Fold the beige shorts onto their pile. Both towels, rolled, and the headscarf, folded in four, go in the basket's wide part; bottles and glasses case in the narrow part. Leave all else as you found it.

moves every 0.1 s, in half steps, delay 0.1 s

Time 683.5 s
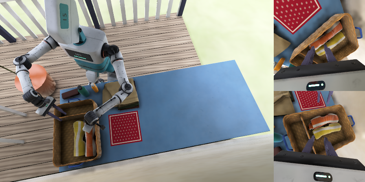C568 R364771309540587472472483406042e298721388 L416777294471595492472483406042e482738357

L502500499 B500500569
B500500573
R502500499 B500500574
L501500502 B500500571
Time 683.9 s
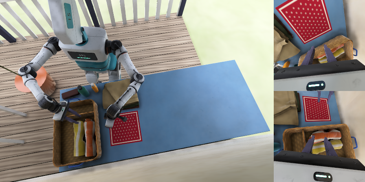C568 R396771305546587482493483402042e315721368 L450777302473595486493483402042e501738378

B500500566
R498500501 B500500558
L497500499 B500500549
B500500538
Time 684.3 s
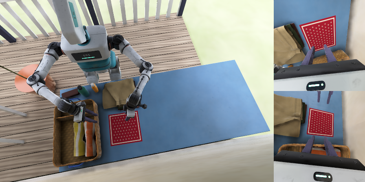C568 R425771308548587491513483402042e332721355 L479777315476595481512483402042e513738399

R497500499 L497500499 B500500525
R496500499 L497500499 B500500511
hold
R497500499 L497500499
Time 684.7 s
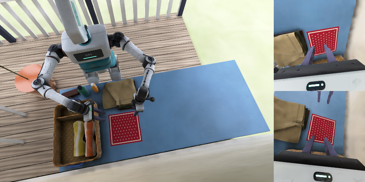C568 R434771310549587494519483403042e336721352 L487777321477595479518483403042e515738404

hold
hold
L500500500
B507500500
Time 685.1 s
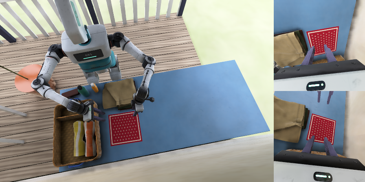C568 R433771310549587494519483403042e336721352 L487777320477595479518483403042e515738404

B520500500
B531500500
B532500500
B520500500
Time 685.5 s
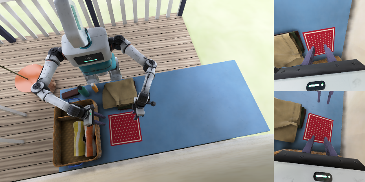C568 R436771299549587494518483403042e338721341 L489777309477595479518483403042e518738393

hold
hold
hold
hold
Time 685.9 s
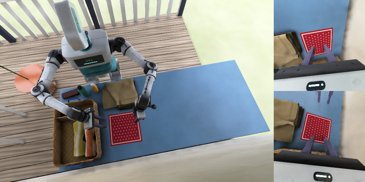C568 R436771298549587494519483403042e339721340 L489776308477595479518483403042e518738391

hold
hold
hold
hold
R503528497501502504500 L502524495502500499500
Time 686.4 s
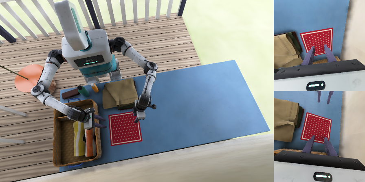C568 R436771298549587494519483403042e339721340 L489777308477595479518483403042e518738392

R507556496503502508500 L504546492504502499500
R509568495504502511500 L505558490506502498500
R509564495504504511500 L503556490506502498500
R509564495503504509500 L504554492506502498500
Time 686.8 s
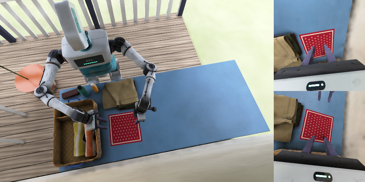C568 R438782297543590495518486403042e345726339 L490786307478596483517486402042e516742389

R508564493503502509500 L505554490506500498500
R509564495503502509500 L505554490506500498500
R507564496503504509500 L506554492506502498500
R507564496503504509500 L505554490505502496500
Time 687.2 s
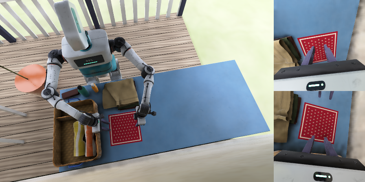C568 R439797296536593497517490402042e353732339 L491798305479597488516491402042e512746386

R506562494503504509500 L503554490503500497500
R505560496504502505500 L502554495504500499500
R502556499503500501500 L501552497504500501500
R500554500504500501500 L500554500504500501500
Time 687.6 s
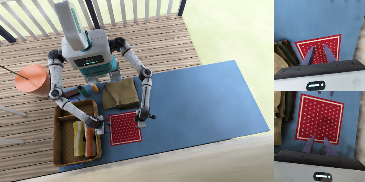C568 R441810295532595499515494401042e360739341 L492810303480598491515494401042e508750384

R500550500 L498550501504500501500
R500530500 L502530499502500499500
R500508500500500500500 L500510500
hold
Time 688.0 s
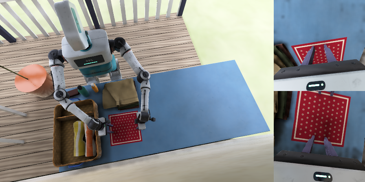C568 R441819295531595501515496401042e362743342 L492819303480598494515497401042e505753383

hold
R499506498502500499500 L500506500
R499512498503500501500 L500510500503500501500
R500514500504500501500 L499514498504500501500
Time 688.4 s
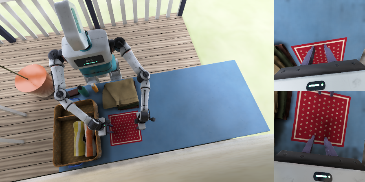C568 R440819295531595502515497401042e364744342 L492820303480598494515497401042e505753382

R500514500 L499512498504500501500
hold
R501504502 L500504500
R501504502501500502500
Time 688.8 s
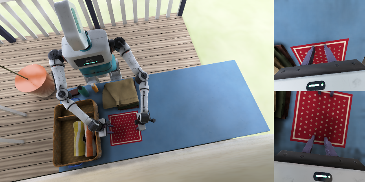C568 R441821295531595504515499401042e365745343 L492821303479598496515499401042e502753380

R500504500
hold
hold
R500504500500500500490 L500504500500500500490
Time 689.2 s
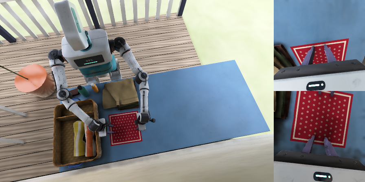C568 R441821295531595504515499401042e366745343 L492821303479598496515499401042e502753380

hold
hold
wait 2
R499504498500500500497
hold
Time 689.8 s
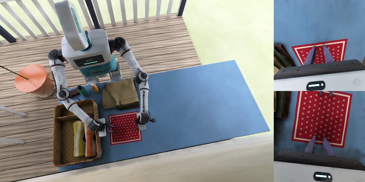C568 R441821295531595504515500401030e366745343 L492821303479598496515499401032e502753380

hold
hold
hold
hold
R500504500500500500503
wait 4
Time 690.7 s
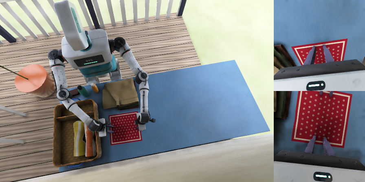C568 R441821295531595504516500401033e366745343 L492821303479598496515499401032e502753380

R499504498500500500497
hold
hold
R500504500500500500509
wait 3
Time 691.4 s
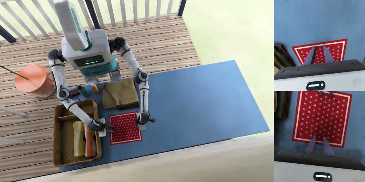C568 R441821295531595505516500401030e366745343 L492821303479598496515499401032e502753380

hold
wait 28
R499504498500500500490 L500504500500500500490
hold
hold
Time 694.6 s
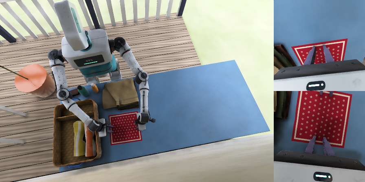C568 R441821295531595505516500401032e366745343 L492821303479598496515499401032e502753380

hold
L500504500500500500497
hold
R500504500498502501497
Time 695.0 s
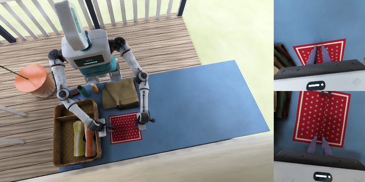C568 R441821295531595505516500401022e366745343 L492821303479598496515499401019e502753380

R500504500498502501490
R497504499500500500500
R497504499501500502509
L500504500500500500503
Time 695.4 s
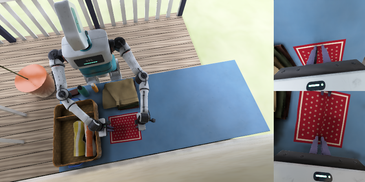C568 R441821295531595504515499401012e366745343 L492821303479598496515499401019e502753380

R499504498500500500500
hold
hold
L500504500500500500497
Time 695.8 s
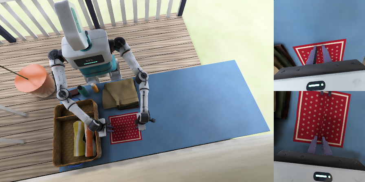C568 R441821295531595504515499401021e366745343 L492821303480598496515499401022e502753381

hold
hold
R498504501500500500490 L500504500500500500492
R498504501500500500490
